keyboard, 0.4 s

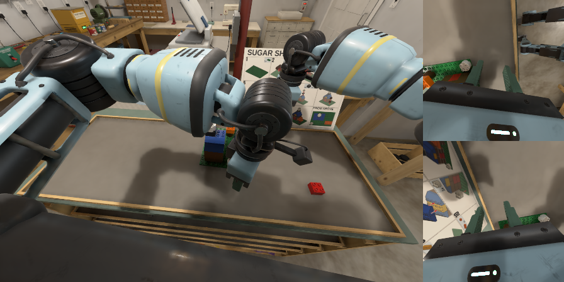R 232 323 412, 0 100 0, -15 0 -99, 45. L 76 333 167, 0 100 0, -52 0 -85, 44. Base. Head 10 49. Camera 440, 0 75 66, 100 0 0

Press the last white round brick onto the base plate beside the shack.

esc
